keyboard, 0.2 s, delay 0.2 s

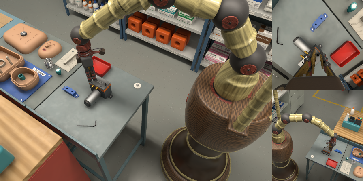R -243 903 745, 0 100 0, -26 0 97, 16. Base. Camera 1017, 0 81 58, 100 1 0

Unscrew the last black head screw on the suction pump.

> d1 w3 e25
